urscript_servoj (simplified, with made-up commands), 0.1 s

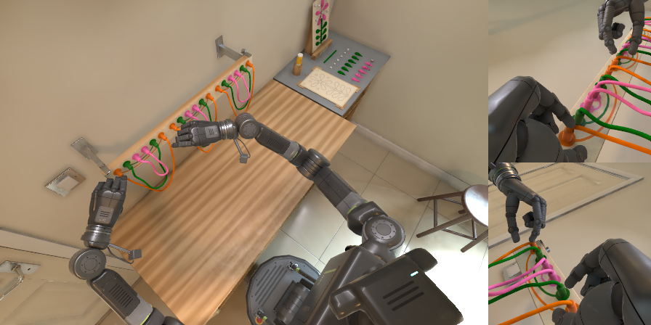R joints 67 26 -33 81 94 -40 -58, 639 -64 465, 71 52 -47, 0 67 74, 15, tips 15 26 124, 15 68 125, 7 44 75, -10 41 66, -21 39 60. L joints 68 23 -19 66 99 -55 -74, 673 134 462, 70 -54 -47, 2 67 -74, 13, tips 15 -26 124, 15 -64 125, 6 -43 74, -10 -41 66, -22 -39 59. Torso joints 334. Base. Camera 208 109 1100, 32 -35 -88, -77 -64 -2
right: servoj([1.1778, 0.4623, -0.5795, 1.4192, 1.6323, -0.6986, -1.0106])
right: rq_move(214)
right: set_thumb([0.015, 0.026, 0.124])
right: set_index([0.015, 0.068, 0.125])
right: set_middle([0.007, 0.044, 0.075])
right: set_ring([-0.010, 0.041, 0.066])
right: set_little([-0.021, 0.039, 0.060])
left: servoj([1.1848, 0.3979, -0.3368, 1.1601, 1.7197, -0.9567, -1.2989])
left: rq_move(220)
left: set_thumb([0.015, -0.026, 0.124])
left: set_index([0.015, -0.064, 0.125])
left: set_middle([0.006, -0.043, 0.074])
left: set_ring([-0.010, -0.041, 0.066])
left: set_little([-0.022, -0.039, 0.059])
set_torso([0.334])
set_base([0.000, 0.000, 0.0000])

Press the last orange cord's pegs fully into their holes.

right: servoj([1.1424, 0.5243, -0.5887, 1.5576, 1.5768, -0.6724, -0.8910])
right: rq_move(210)
right: set_thumb([0.015, 0.024, 0.124])
right: set_index([0.015, 0.069, 0.125])
right: set_little([-0.021, 0.039, 0.059])
left: servoj([1.1296, 0.4674, -0.3602, 1.3108, 1.7135, -0.9038, -1.1989])
left: rq_move(189)
left: set_thumb([0.015, -0.024, 0.124])
left: set_index([0.009, -0.084, 0.125])
left: set_middle([0.006, -0.044, 0.074])
left: set_ring([-0.010, -0.040, 0.065])
left: set_little([-0.021, -0.039, 0.059])
set_base([0.001, 0.000, -0.0006])
